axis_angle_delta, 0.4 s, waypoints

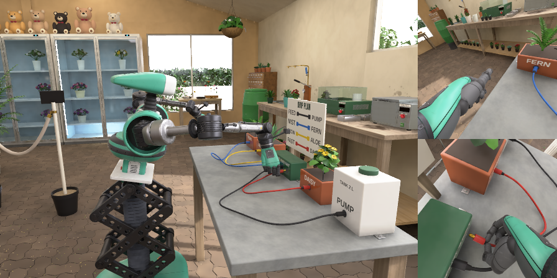R 647 -211 875, 26 40 -88, -9 -90 -43, 0, tips 14 37 107, 19 52 110, 7 46 62, -10 43 55, -22 42 50. L 437 456 968, 31 -21 -93, -56 -83 0, 0, tips 65 -96 80, 22 -56 84, 5 -57 88, -12 -53 84, -29 -50 73. Base. Camera 166 -1450 1324, 13 97 -21, 99 -14 -2

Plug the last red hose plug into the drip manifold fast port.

right position: 0.9 0.1 0.1; rotation: 0.36 0.58 -0.73 0.7; thumb: 0.4 1.2 -0.7; index: 0.2 -1.3 -0.9; middle: 0.0 0.0 0.0; ring: 0.0 0.0 0.1; little: 0.0 0.0 0.0
left position: 0.0 0.0 0.0; rotation: -0.54 -0.67 -0.51 0.2; thumb: 0.0 0.0 0.0; index: 0.0 -0.1 0.0; middle: 0.0 0.0 0.0; ring: 0.0 0.0 0.0; little: 0.0 0.1 0.0
base: 0.0 0.0 0.0
